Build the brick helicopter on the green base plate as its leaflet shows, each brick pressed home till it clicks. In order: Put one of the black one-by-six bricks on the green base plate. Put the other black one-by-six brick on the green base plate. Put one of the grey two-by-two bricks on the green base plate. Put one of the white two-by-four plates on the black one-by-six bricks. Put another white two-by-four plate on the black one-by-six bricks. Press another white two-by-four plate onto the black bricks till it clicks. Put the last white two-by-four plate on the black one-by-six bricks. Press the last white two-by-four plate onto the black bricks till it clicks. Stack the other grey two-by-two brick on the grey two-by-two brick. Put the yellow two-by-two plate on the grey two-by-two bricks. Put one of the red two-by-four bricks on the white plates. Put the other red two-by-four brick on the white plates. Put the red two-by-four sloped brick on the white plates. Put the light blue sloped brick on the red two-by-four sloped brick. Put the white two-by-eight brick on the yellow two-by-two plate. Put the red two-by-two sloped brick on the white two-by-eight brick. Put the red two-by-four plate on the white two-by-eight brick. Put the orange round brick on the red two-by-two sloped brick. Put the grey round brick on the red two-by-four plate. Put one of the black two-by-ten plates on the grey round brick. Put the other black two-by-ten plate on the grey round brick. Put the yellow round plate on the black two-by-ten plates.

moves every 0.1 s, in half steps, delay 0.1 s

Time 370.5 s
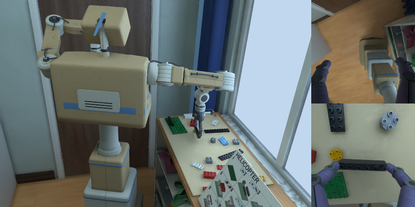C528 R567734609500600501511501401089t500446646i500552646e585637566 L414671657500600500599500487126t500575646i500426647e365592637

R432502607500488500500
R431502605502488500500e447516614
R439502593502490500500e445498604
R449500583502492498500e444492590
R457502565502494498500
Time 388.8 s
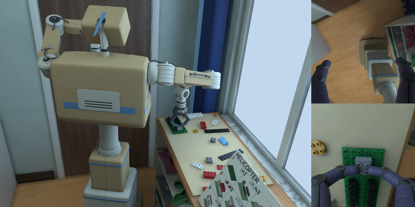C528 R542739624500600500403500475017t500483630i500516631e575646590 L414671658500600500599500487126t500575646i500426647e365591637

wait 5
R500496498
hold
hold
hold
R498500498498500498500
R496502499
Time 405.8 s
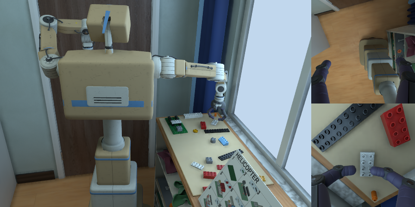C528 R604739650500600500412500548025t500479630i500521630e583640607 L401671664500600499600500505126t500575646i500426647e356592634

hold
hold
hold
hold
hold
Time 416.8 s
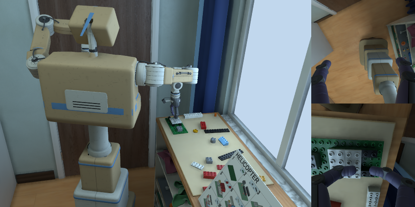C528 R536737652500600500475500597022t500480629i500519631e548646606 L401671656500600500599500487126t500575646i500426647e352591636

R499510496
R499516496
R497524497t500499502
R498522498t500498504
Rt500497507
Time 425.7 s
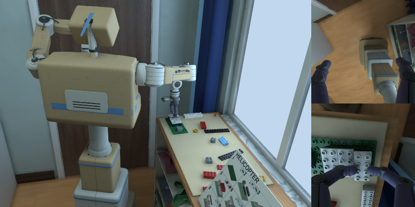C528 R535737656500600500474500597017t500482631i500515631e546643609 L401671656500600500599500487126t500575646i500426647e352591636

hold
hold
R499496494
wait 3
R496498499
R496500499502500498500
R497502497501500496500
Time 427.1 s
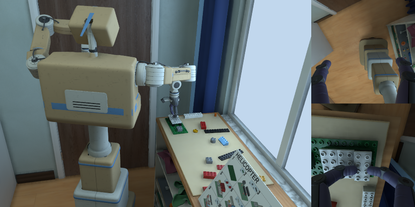C528 R535738655502600501475500597017t500482631i500515631e546644609 L401671656500600500599500487126t500575646i500426647e352591636

R497500497
R497502497
hold
hold
R497504497
R497510497
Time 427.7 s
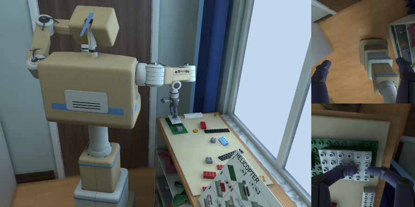C528 R535739655502600501475500597017t500482630i500515631e546644609 L401671656500600500599500487126t500575646i500426647e352591636

R497514497
R499516496
hold
hold
R499514496
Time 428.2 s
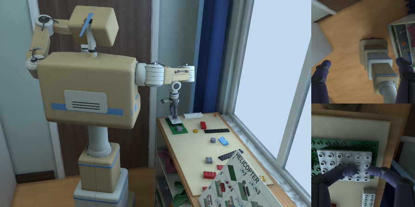C528 R535739655502600500475500597017t500482629i500515631e545645609 L401671656500600500599500487126t500575646i500426647e353592636

hold
R499512496t500508497i500488494
R499504496t500503499i500496498
R499496496t500499500i500501500
R499494496t500497500i500503500
R497492497t500496500
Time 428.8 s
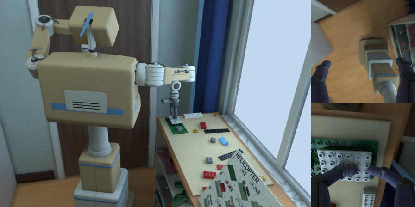C528 R535739655502600500474501597017t500481629i500515631e545645609 L401671656500600500599500487126t500575646i500426647e353592636

Rt500497500
R497492497
R499488496i500501500
R498484500t500501500i500502500
R493486516498500502500t500502501
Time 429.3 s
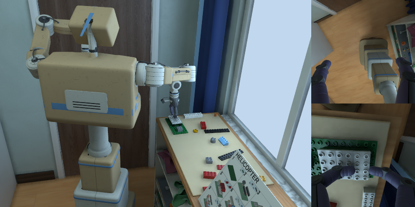C528 R535738655502600501475500597024t500478629i500518631e546644608 L401671656500600500599500487126t500575646i500426647e352591636

R490492529499500504500
R491500523
R495506507
R497510497
R497510495
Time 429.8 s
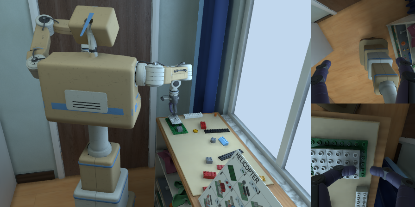C528 R534738660500600500474500597023t500480630i500520631e541644612 L401671656500600500599500487126t500575646i500426647e352591636

R497516497
R497524497t500499502
R498522498t500498504
R496518501
Rt500496507
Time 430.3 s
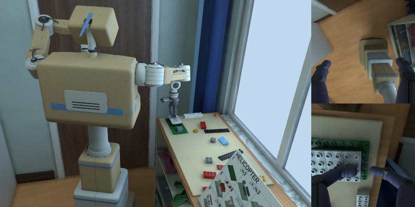C528 R534740659501600500475501597021t500482624i500520631e539646613 L401671655500600500599500487126t500575646i500426647e353592636

Rt500496508
R496514501t500496509
R498502498t500496510
R498490498t500496510
R498486498t500495509
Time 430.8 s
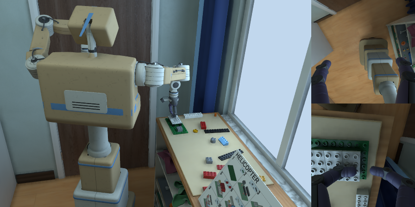C528 R534739660500600499475501597023t500480627i500520631e539645613 L401671656500600500599500487126t500575646i500426647e353592636

R499484494t500495507i500501500
R503484479
R511484459500502500500t500497502
R525488427500506502500t500502496
R537494399500508502500t500503494e579492423
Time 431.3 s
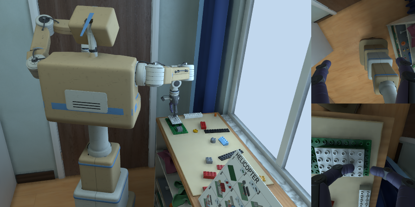C528 R535736655500600500475500597029t500475636i500520631e549643606 L401671656500600500599500487126t500575646i500426647e352591636

R543498382500508500500
R544500377500508500500
R546500375498508500500t500501499
R544500377498508502500
R544500377498508502500
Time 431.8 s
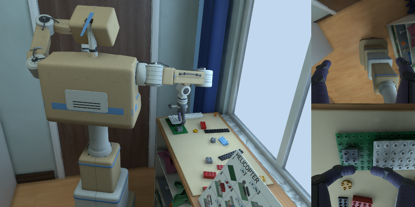C528 R547736628501600501482500598026t500479631i500521631e566641584 L402671656500600500599500487126t500575646i500426647e352591636

R544500377500508500500
R545502379500508500500
R544502377498508500500
R543500380498508500500
R544500377500508502500
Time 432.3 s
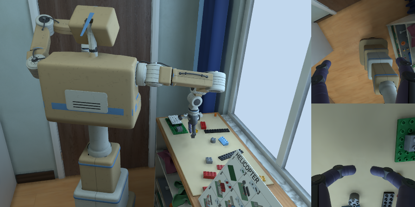C528 R559737596500600500490500599025t500479630i500521631e574633555 L402671656500600500599500487126t500575646i500426647e352591636

R545500379500508502500e491452416
R542500384500508500500e486456429
R538498393500508500500e484464440
R536498404500506500500
R528500422500504500500
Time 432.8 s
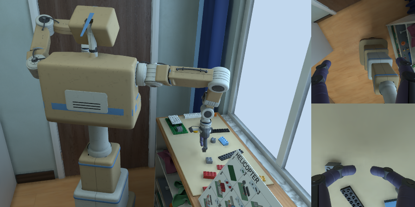C528 R571738565500600500497500600025t500479630i500521631e571621534 L401671656500600500599500487126t500575646i500426647e352591636

R521500438500504500500
R515498456
R508496472500502500500
R503496485
hold
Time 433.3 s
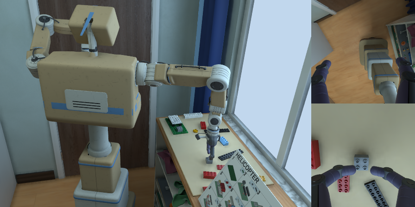C528 R577738551499600500500500600025t500479630i500521631e569617529 L402671656500600500599500487126t500575646i500426647e352591636

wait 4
R498498500
hold
hold
hold
R498504498
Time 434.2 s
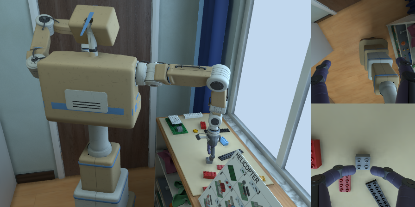C528 R578738550499600500500500600025t500479630i500521631e569617529 L402671656500600500599500487126t500575646i500426647e352591636

R497512497500498498500
R498516498500496498500
R495514497
R498508498
R498504498
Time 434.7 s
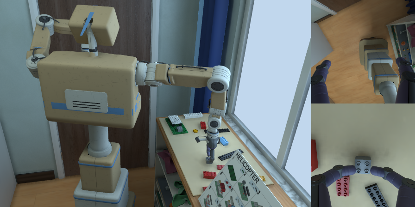C528 R578742550500600500498500600025t500479630i500521631e570619531 L402671656500600500599500487126t500575646i500426647e352591636

hold
R498498498502500500500
hold
hold
Rt500505500i500495500
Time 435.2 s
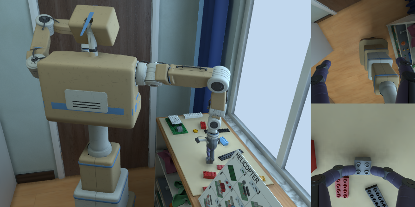C528 R577743550500600500498500600025t500479630i500521631e570620532 L401671656500600500599500487126t500575646i500426647e352591636

hold
Ri500495500
Rt500503500i500495500
Rt500500499i500496498
Rt500504497i500491495
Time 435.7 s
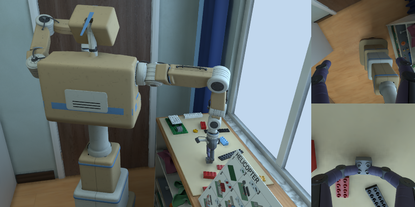C528 R577743550500600500498500600017t500483631i500517631e570620532 L401671656500600500599500487126t500575646i500426647e352591636

Rt500507494i500486491
Rt500509494i500486491
R498494498t500510494i500484491
R498480498500498500500t500509495i500487493
R495462505500494500500
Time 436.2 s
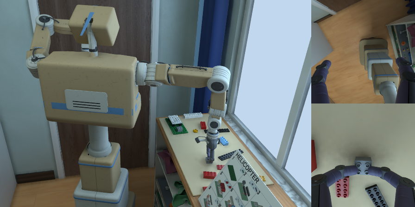C528 R577742550500600500498500600017t500483630i500516630e570619531 L402671656500600500599500487126t500575646i500426647e352591636

R479454535500474500500
R464454569500450500500i500486493
R454472596500432500500t500510495i500484492
R448488608500424500500
R446496615498418500500
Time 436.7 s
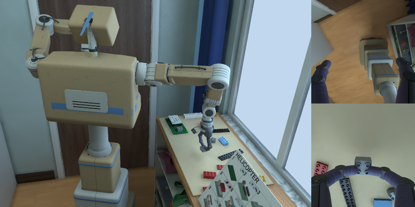C528 R570733566500600500460500592017t500483630i500516631e570617532 L401671656500600500599500487126t500575646i500426647e352591636

R446496615500418500500t500510494
R445496613500418500500
R445496611500420500500
R446498608500422500500
R448496608500424500500
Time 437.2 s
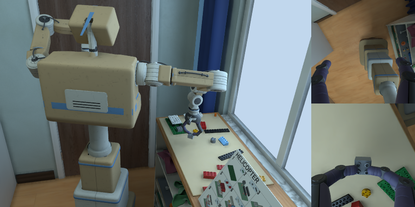C528 R556733597499600500408499539017t500482630i500516631e574631553 L402671656500600500599500487126t500575646i500426647e352591636

R454496596500432498500
R459496583502442498500
R466496567502452500500
R473496551500462500500
R481496535500474498500e485504544
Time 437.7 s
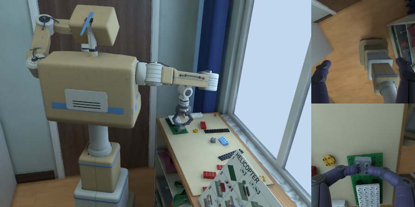C528 R545733619499600500401499485017t500482630i500516631e569641575 L401671656500600500599500487126t500575646i500426647e352591636

R486498522500484498500
R492500510502492500500
R496504501
R499504496
R500500498500500500500
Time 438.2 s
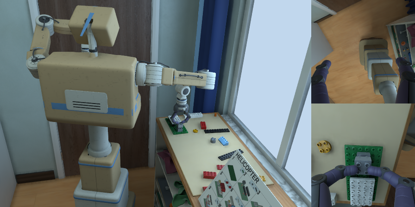C528 R543734624500600500403500474017t500482630i500516631e567642581 L402671656500600500599500487126t500575646i500426647e352591636

R498498498
hold
hold
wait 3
R499496496
hold
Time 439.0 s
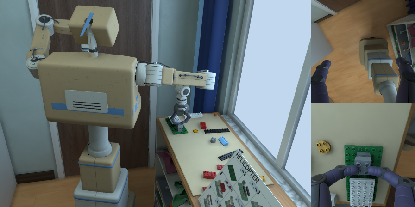C528 R543734624500600500403500474017t500482630i500516631e567642581 L402671656500600500599500487126t500575646i500426647e352591636

hold
hold
R495500497
R495502497500500498500
hold
R498500498
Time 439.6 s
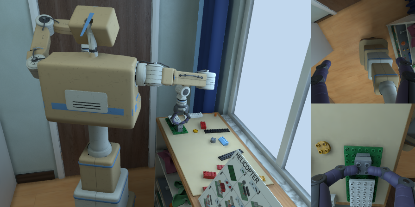C528 R543734623500600500403500474017t500482630i500516631e567642581 L402671656500600500599500487126t500575646i500426647e352591636

R498500498
R498500498
R498500498
R497502497
hold
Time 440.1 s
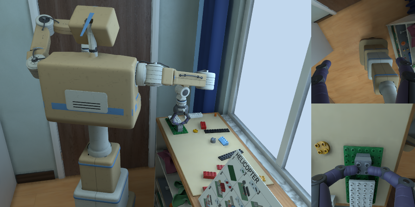C528 R543735623500600500403500474017t500482630i500516631e566643582 L402671656500600500599500487126t500575646i500426647e352591636

hold
R498504498
R498508498
R497510497
R497512497
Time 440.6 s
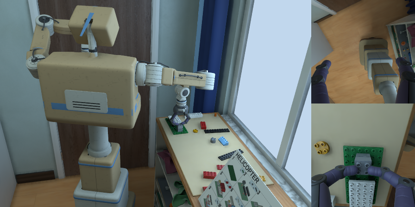C528 R543736623501600500403501474017t500482630i500516631e566643582 L401671656500600500599500487126t500575646i500426647e353591636

R498514498
R498516498
hold
hold
R498504498t500508497i500488495
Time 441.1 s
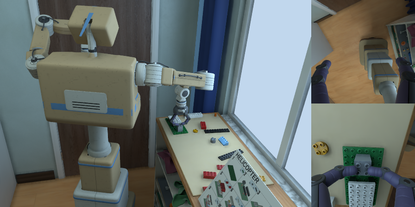C528 R543737623501600500403501474018t500482629i500516629e566644582 L401671656500600500599500487126t500575646i500426647e353592636

R498496498t500503499i500495499
R498494498t500499500i500501500
Rt500498500i500502500
R497494497
R497490497i500502500
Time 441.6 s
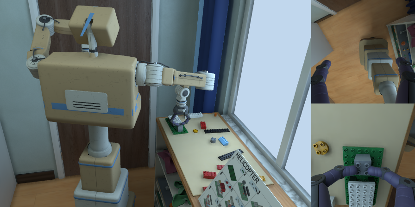C528 R543737623500600500403500474019t500481629i500516630e566643582 L402671656500600500599500487126t500575646i500426647e353592636

R499476496500502500500t500492500i500510500
R506460488500508500500t500492501i500510501e509472494
R528458459500536500500t500493501i500509501e522464460
R551470425500564500500e530466424
R566490403500582500500
